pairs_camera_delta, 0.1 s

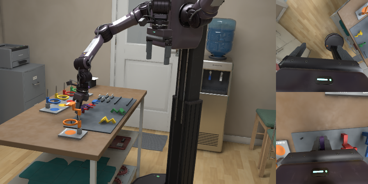R -350 108 1729, -25 92 31, 21 -26 94, 13. L 78 -133 1195, -5 96 28, -53 -26 80, 110. Base. Camera 661, 5 -96 -28

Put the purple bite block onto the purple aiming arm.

R: position x=-2 y=-38 z=+12 rotation rx=+0.1 ry=+0.5 rz=+0.1 grip=-13 | L: position x=+0 y=+0 z=+0 rotation rx=-0.1 ry=+0.0 rz=+0.0 | base forward=+0 left=+0 turn_left=+0.0
